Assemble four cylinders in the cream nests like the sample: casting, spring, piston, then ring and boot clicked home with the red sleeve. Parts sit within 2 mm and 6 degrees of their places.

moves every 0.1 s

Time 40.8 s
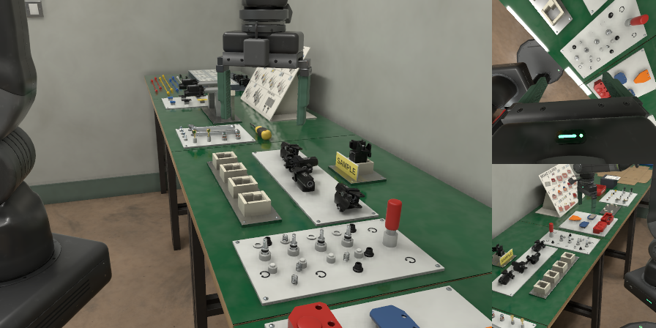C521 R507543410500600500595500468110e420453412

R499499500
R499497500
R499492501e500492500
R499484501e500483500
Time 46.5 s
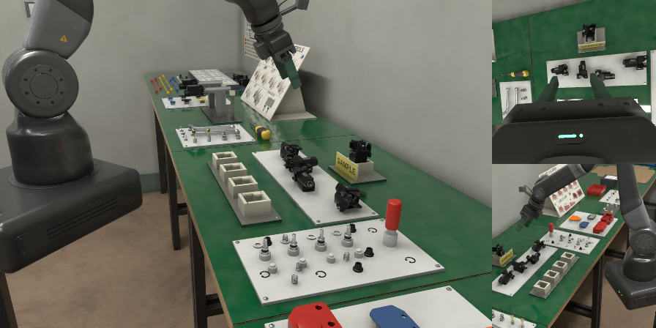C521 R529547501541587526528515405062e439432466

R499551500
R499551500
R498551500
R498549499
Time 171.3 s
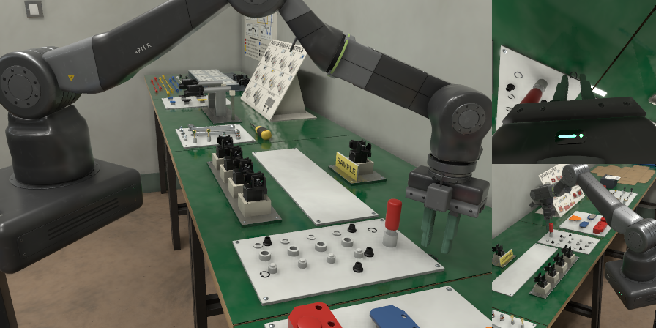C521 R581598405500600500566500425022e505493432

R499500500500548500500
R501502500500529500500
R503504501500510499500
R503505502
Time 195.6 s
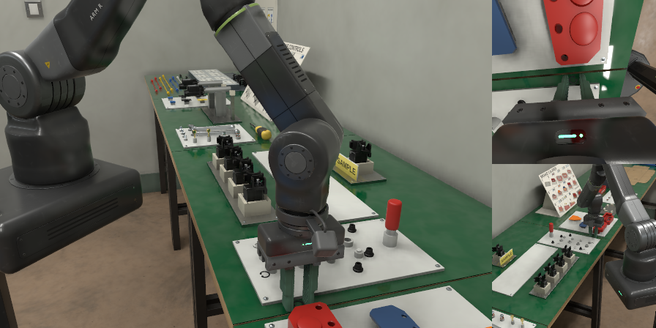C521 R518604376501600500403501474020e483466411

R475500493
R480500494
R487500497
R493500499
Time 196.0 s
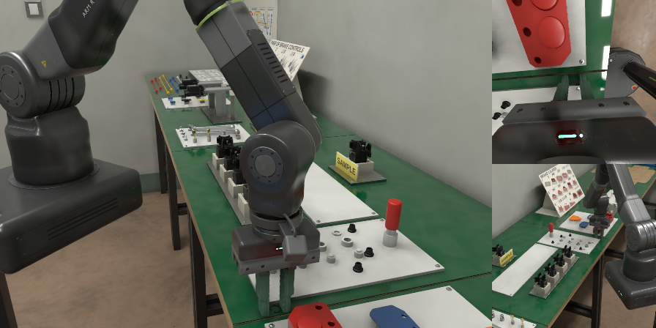C521 R510604374500600500403500474021e480464408

R497500500
R499500500
hold
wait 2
R493500499
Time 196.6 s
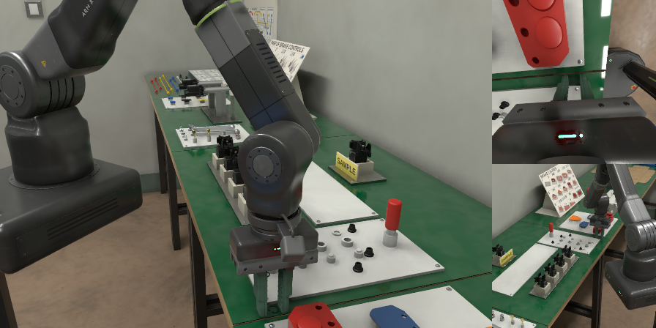C521 R510604374500600500403500474021e480464408

R487500497
R483500496
R482500495
R482500495
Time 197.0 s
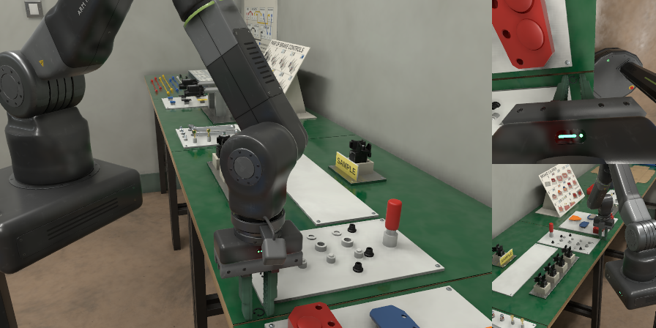C521 R503604372500600500403500474020e477462406

R483500496
R484500496
R487500497
R492500498
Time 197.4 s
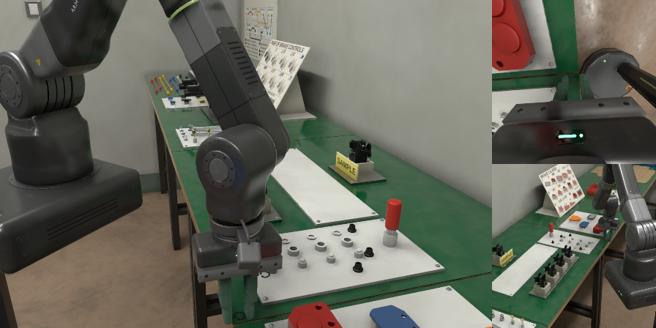C521 R497604370501600500403501474021e474461403

R495500499
R497500500
R497500501
hold
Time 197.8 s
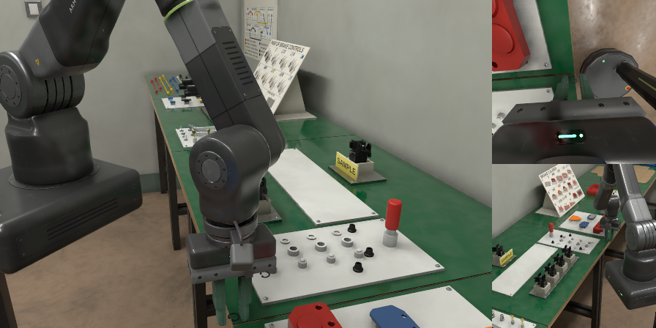C521 R495604370500600500403500474021e474461403

hold
R500500500
hold
hold
hold
R499500500
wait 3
R500500502
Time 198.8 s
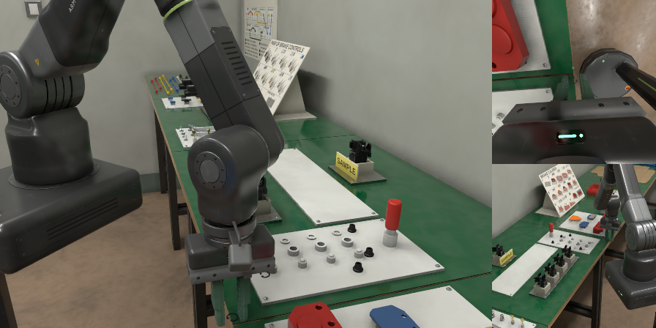C521 R495604369500600500403500474021e474461403

R501500502
hold
R502498501
R502491501
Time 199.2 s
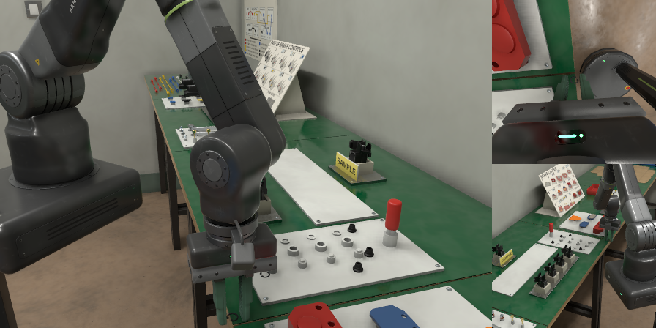C521 R496603370500600500403500474021e474461403

R500484501500500499493
R498483501501500495500
R497486500503500491500
R496490500504500487500
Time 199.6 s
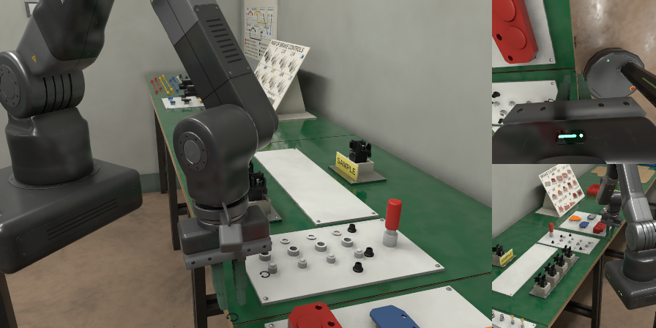C521 R495597370510599503404511474014e468455404

R496493500504500485500
R496493500504500485500
R496494500505500485500
R497494500505500484500
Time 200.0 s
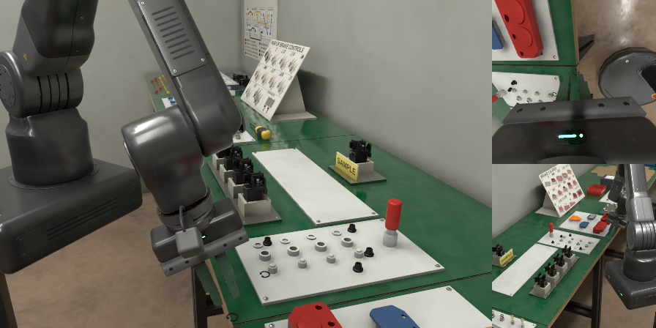C521 R493594369533594509409534476014e459452398

R497494500504500484500
R496494501504499485500
R496494501505499485500
R497494501505500484500
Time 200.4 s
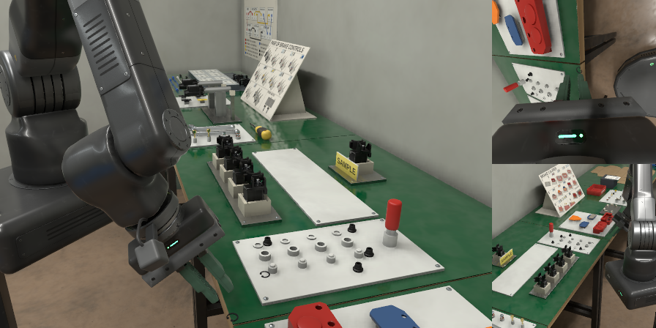C521 R492592369554583515420556479014e451453389

R497494500504500484500
R497495500504500484500
R497495501505500484500
R497496501505499485500
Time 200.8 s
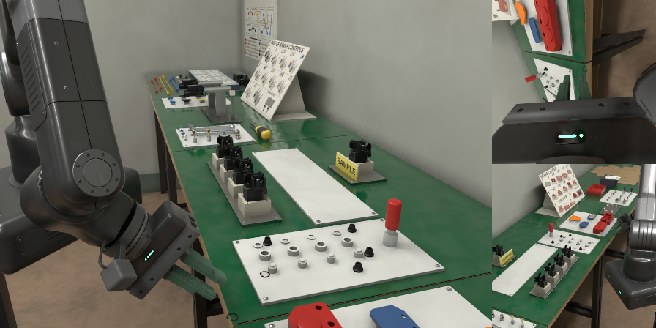C521 R491590369572567519436575483014e443457379

R497497501504499485500
R497497501504500484500
R496497500504500484500
R496499500504500484500
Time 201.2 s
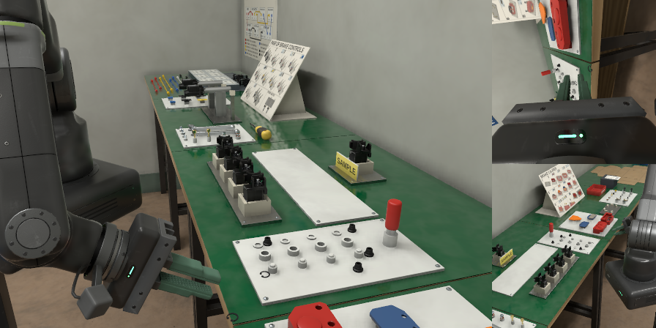C521 R489588368585546523455589488014e437466368

R496500500504500484500
R496501500505500485500
R495503500505500485500
R496504501504500485500
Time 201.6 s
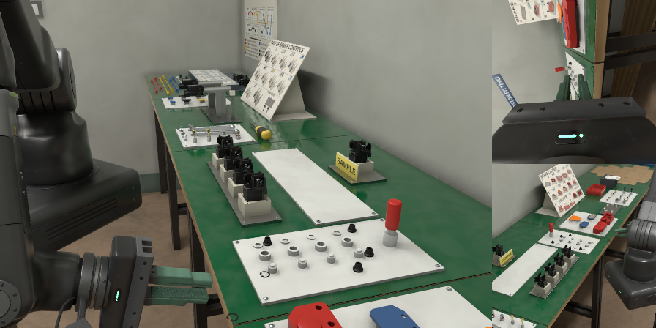C521 R487590368594524525477597494014e433479356

R497505501504500484500
R497505501504500484500
R498508501504500486500
R502523502503500491500
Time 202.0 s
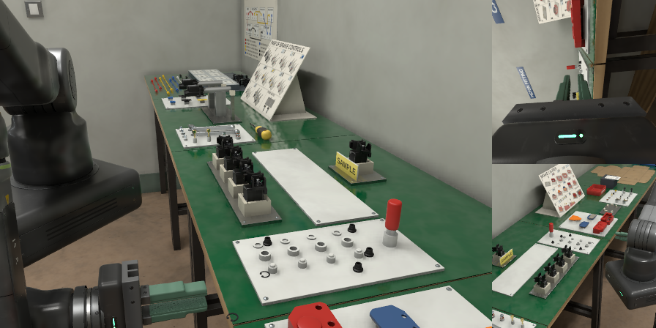C521 R487593368597501526499600500014e432496348

R506536503
R512528504
R515511505
R510502505
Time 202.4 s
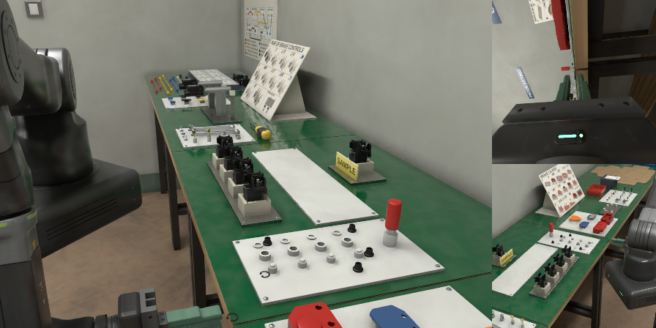C521 R492603369597500526500600500014e437509345

hold
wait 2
R500499501
hold
R501499502
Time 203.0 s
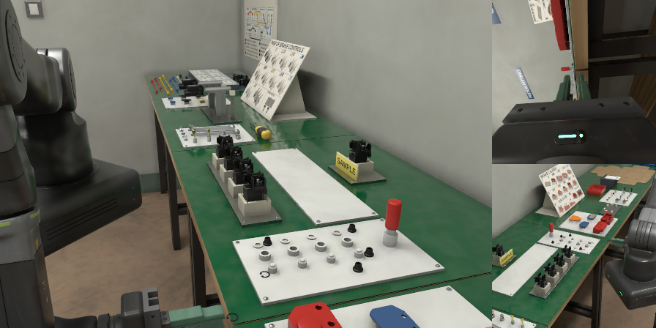C521 R492603369597500526500600501014e437509345

hold
hold
hold
R502500502
R504500503
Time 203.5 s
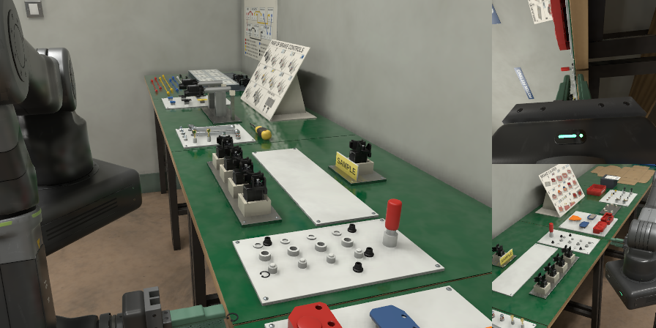C521 R493603369597500526500600501014e438509346

R505499503
R505499502
hold
hold
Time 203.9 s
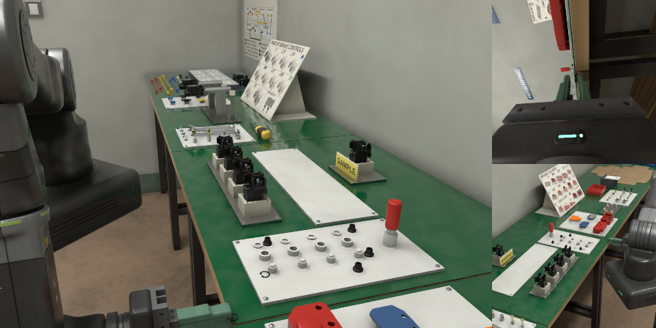C521 R495603370597500526500600501014e440509346

R500500502499500500486
hold
R500499501500500500500
hold
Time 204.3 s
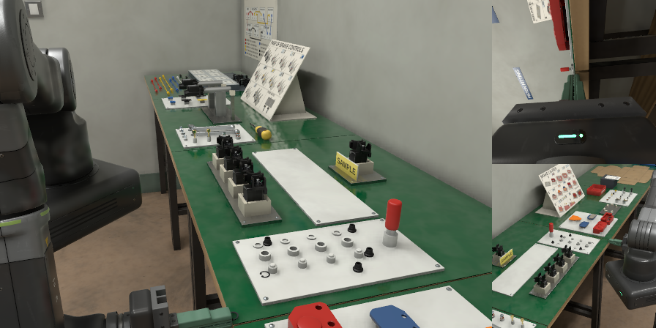C521 R495603370597500526500600500000e440509346

hold
hold
hold
hold
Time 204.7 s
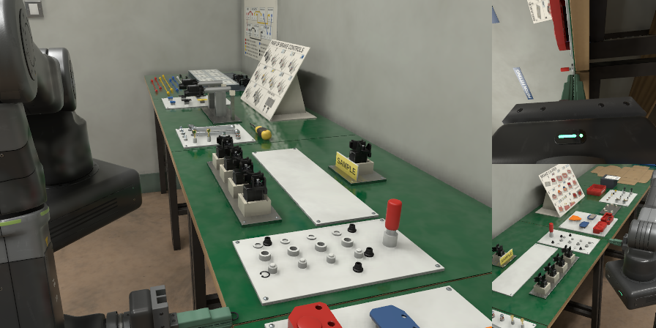C521 R495603370597500526500600500001e440509346

R500497501499500502500
R500493502498500505500
R500490502498500507500
R500488501498500509500
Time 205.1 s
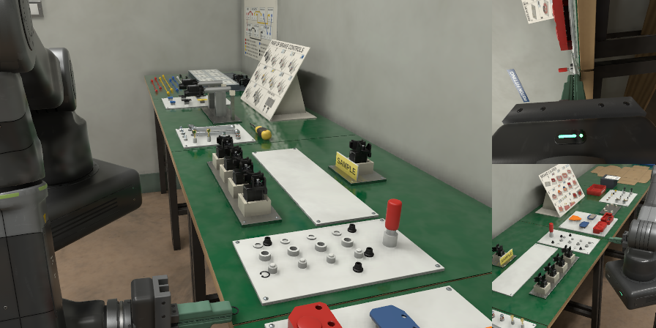C521 R495600370596509526492600498001e440502348

R500484501497500512500
R500482502496500514500
R501483503495500514500
R504486504495500514500
